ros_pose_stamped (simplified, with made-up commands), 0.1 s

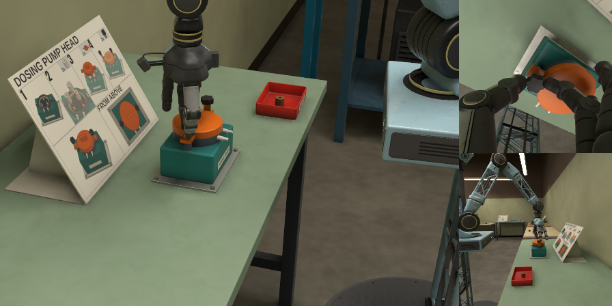R 585 188 149, 0 0 -100, 40 -91 0, 24, tips 0 -25 176, 30 95 176, 0 22 178, -30 95 176. Camera 248 1566 856, 15 -86 -48, -98 -19 3
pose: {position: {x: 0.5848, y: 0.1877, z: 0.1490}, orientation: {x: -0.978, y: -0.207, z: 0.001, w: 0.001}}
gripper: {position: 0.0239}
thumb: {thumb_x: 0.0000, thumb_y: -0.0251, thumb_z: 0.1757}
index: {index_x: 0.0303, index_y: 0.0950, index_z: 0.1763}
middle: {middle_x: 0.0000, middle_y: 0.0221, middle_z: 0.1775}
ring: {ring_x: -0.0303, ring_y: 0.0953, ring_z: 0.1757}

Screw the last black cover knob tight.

pose: {position: {x: 0.5849, y: 0.1878, z: 0.1496}, orientation: {x: -0.978, y: -0.207, z: 0.002, w: 0.002}}
gripper: {position: 0.0250}
thumb: {thumb_x: 0.0000, thumb_y: -0.0252, thumb_z: 0.1750}
index: {index_x: 0.0303, index_y: 0.0947, index_z: 0.1765}
middle: {middle_x: 0.0000, middle_y: 0.0221, middle_z: 0.1768}
ring: {ring_x: -0.0303, ring_y: 0.0958, ring_z: 0.1753}
